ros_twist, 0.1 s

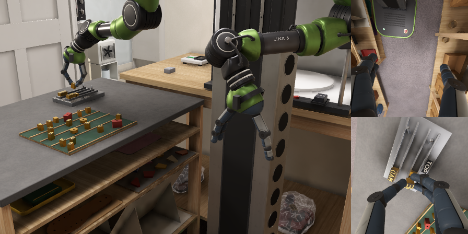R 86 -735 90, 2 -14 -99, -61 78 -12, 10, tips 0 -14 145, 12 10 146, -12 15 147. L 223 189 139, 0 0 -100, 0 100 0, 126, tips 0 75 145, 12 -74 147, -12 -74 147. Base. Camera 955 643 533, -69 -63 -36, -68 74 0

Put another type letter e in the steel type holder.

right_twist: {linear: {x: -0.007, y: -0.092, z: -0.030}, angular: {x: -0.09, y: 0.01, z: -0.29}}
right_gripper: {position: 0.000}
right_thumb: {thumb_x: 0.000, thumb_y: 0.000, thumb_z: 0.000}
right_index: {index_x: 0.000, index_y: 0.000, index_z: 0.000}
right_middle: {middle_x: 0.000, middle_y: 0.000, middle_z: 0.000}
left_twist: {linear: {x: 0.000, y: 0.000, z: 0.000}, angular: {x: 0.00, y: 0.00, z: 0.00}}
left_gripper: {position: 0.126}
left_thumb: {thumb_x: 0.000, thumb_y: 0.000, thumb_z: 0.000}
left_index: {index_x: 0.000, index_y: 0.000, index_z: 0.000}
left_middle: {middle_x: 0.000, middle_y: 0.000, middle_z: 0.000}
cmd_vel: {linear: {x: 0.000, y: 0.000}, angular: {z: 0.00}}
